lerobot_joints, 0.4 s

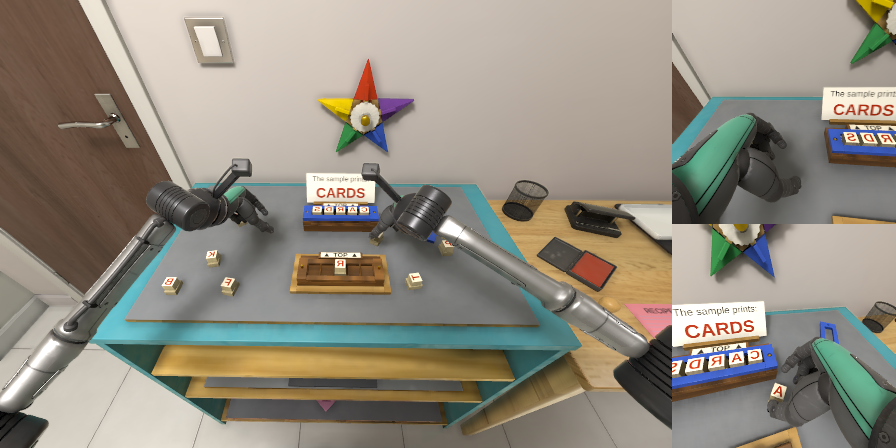R joints 51 36 -54 108 -161 79 -82, 576 -87 61, 25 40 -88, 84 -55 -1, 27, tips 15 18 125, 15 76 126, 6 44 75, -10 40 66, -22 39 60. L joints 29 36 -21 113 28 -69 66, 574 173 80, 22 -48 -85, -92 -39 -2, 28, tips 15 -17 125, 15 -77 126, 7 -44 74, -10 -40 66, -21 -39 60. Torso joints 237. Base. Head 1 36. Camera 145 2 474, 73 2 -69, 2 -100 0
{"right_j1.pos": 50.8, "right_j2.pos": 35.6, "right_j3.pos": -53.9, "right_j4.pos": 108.2, "right_j5.pos": -161.3, "right_j6.pos": 78.6, "right_j7.pos": -81.9, "right_grip.pos": 29, "right_thumb_x.pos": 14.8, "right_thumb_y.pos": 17.5, "right_thumb_z.pos": 124.6, "right_index_x.pos": 15.3, "right_index_y.pos": 76.0, "right_index_z.pos": 125.7, "right_middle_x.pos": 6.4, "right_middle_y.pos": 43.7, "right_middle_z.pos": 74.5, "right_ring_x.pos": -10.0, "right_ring_y.pos": 40.2, "right_ring_z.pos": 65.8, "right_little_x.pos": -21.7, "right_little_y.pos": 38.7, "right_little_z.pos": 59.6, "left_j1.pos": 28.5, "left_j2.pos": 36.4, "left_j3.pos": -20.9, "left_j4.pos": 112.6, "left_j5.pos": 28.2, "left_j6.pos": -69.3, "left_j7.pos": 66.1, "left_grip.pos": 29, "left_thumb_x.pos": 15.1, "left_thumb_y.pos": -17.0, "left_thumb_z.pos": 124.8, "left_index_x.pos": 15.1, "left_index_y.pos": -76.5, "left_index_z.pos": 125.8, "left_middle_x.pos": 6.6, "left_middle_y.pos": -43.9, "left_middle_z.pos": 74.1, "left_ring_x.pos": -9.8, "left_ring_y.pos": -40.3, "left_ring_z.pos": 66.1, "left_little_x.pos": -21.5, "left_little_y.pos": -39.0, "left_little_z.pos": 59.5, "t1.pos": 237.3, "forward.pos": 0.0, "left.pos": 0.0, "turn_left.pos": 0.0, "pan.pos": 1.4, "tilt.pos": 35.7}

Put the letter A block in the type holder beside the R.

{"right_j1.pos": 50.8, "right_j2.pos": 35.7, "right_j3.pos": -53.9, "right_j4.pos": 108.4, "right_j5.pos": -161.2, "right_j6.pos": 78.7, "right_j7.pos": -81.9, "right_grip.pos": 29, "right_thumb_x.pos": 14.9, "right_thumb_y.pos": 17.3, "right_thumb_z.pos": 124.6, "right_index_x.pos": 15.3, "right_index_y.pos": 76.1, "right_index_z.pos": 125.7, "right_middle_x.pos": 6.4, "right_middle_y.pos": 43.6, "right_middle_z.pos": 74.6, "right_ring_x.pos": -10.0, "right_ring_y.pos": 40.2, "right_ring_z.pos": 65.9, "right_little_x.pos": -21.5, "right_little_y.pos": 38.8, "right_little_z.pos": 59.6, "left_j1.pos": 33.6, "left_j2.pos": 35.6, "left_j3.pos": -19.6, "left_j4.pos": 101.0, "left_j5.pos": 24.1, "left_j6.pos": -70.1, "left_j7.pos": 67.7, "left_grip.pos": 29, "left_thumb_x.pos": 15.2, "left_thumb_y.pos": -17.0, "left_thumb_z.pos": 124.8, "left_index_x.pos": 15.1, "left_index_y.pos": -76.7, "left_index_z.pos": 125.8, "left_middle_x.pos": 6.6, "left_middle_y.pos": -43.9, "left_middle_z.pos": 74.2, "left_ring_x.pos": -9.9, "left_ring_y.pos": -40.8, "left_ring_z.pos": 65.5, "left_little_x.pos": -21.0, "left_little_y.pos": -39.2, "left_little_z.pos": 59.2, "t1.pos": 237.1, "forward.pos": 0.0, "left.pos": 0.0, "turn_left.pos": 0.0, "pan.pos": 1.3, "tilt.pos": 35.6}
